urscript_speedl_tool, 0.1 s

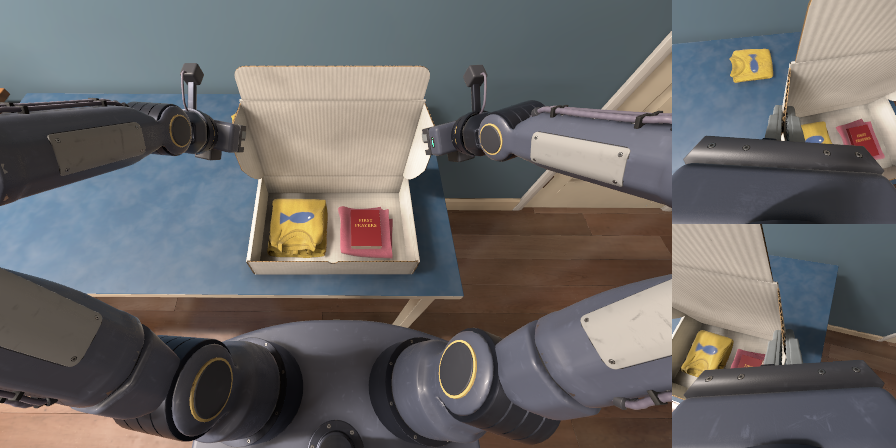R 192 469 472, -23 71 67, 95 0 32, 5. L -202 469 476, 20 71 67, 96 -1 -27, 6. Base. Head 0 60. Camera 737, 0 87 50, 100 0 0

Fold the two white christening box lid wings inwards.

speedl(in_tool([0.000, 0.000, 0.000, 0.00, 0.00, 0.00]), a=5) # right
rq_move(238) # right
speedl(in_tool([0.000, 0.000, 0.000, 0.00, 0.00, 0.00]), a=5) # left
rq_move(237) # left
set_base([0.000, 0.000, 0.00])
set_head([0.00, 0.00])
